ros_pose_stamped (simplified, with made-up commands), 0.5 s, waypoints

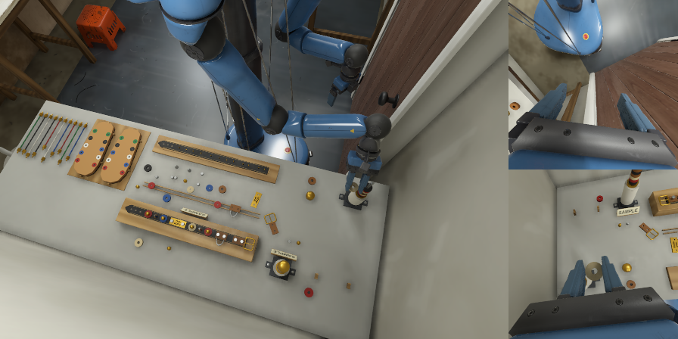R 559 -20 1033, 38 -44 -82, -76 -65 0, 32. L 236 238 956, 0 0 -100, 0 100 0, 94. Base. Camera 607 -420 1953, -30 18 -94, 59 80 -4
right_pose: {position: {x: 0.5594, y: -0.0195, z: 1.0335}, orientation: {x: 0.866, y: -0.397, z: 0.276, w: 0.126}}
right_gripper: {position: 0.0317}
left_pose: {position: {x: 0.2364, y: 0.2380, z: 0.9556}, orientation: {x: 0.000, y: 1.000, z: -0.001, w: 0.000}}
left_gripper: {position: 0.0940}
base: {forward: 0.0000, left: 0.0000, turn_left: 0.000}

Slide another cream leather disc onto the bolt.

right_pose: {position: {x: 0.5890, y: 0.0384, z: 1.0624}, orientation: {x: 0.910, y: -0.286, z: 0.288, w: 0.086}}
right_gripper: {position: 0.0235}
left_pose: {position: {x: 0.2365, y: 0.2379, z: 0.9556}, orientation: {x: 0.000, y: 1.000, z: -0.001, w: 0.000}}
